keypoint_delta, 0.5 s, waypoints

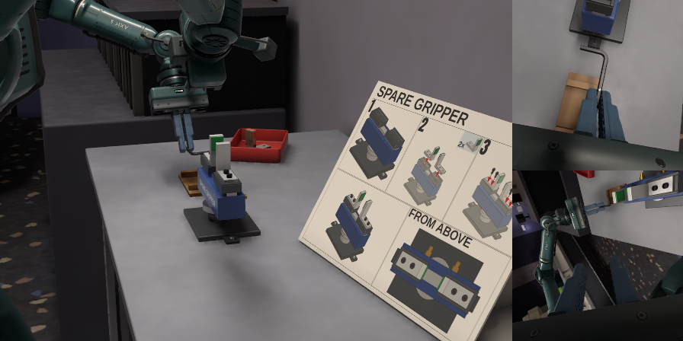R -99 237 1194, -24 50 83, 14 86 -48, 30. L -138 448 1507, 18 84 -52, -96 4 -28, 5. Base. Camera 541, 0 31 95, 100 0 0

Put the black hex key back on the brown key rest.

R500500500500500500500500500 L501522527500508516492509513 B500500500
